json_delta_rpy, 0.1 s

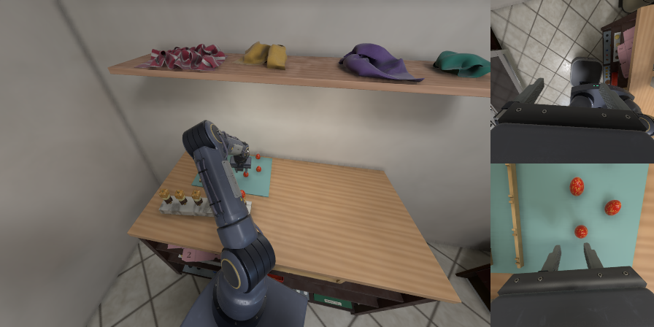R 318 -665 887, 10 -26 -96, -93 -37 0, 44. L 370 246 1285, 0 0 -100, 0 -100 0, 110. Base. Head -64 43. Camera 8 -75 1575, 32 -65 -69, -90 -44 0

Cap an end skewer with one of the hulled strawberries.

{"right": {"position": {"x": -3.3, "y": -11.7, "z": -4.3}, "rotation": {"roll": -0.9, "pitch": -0.4, "yaw": 0.0}}}
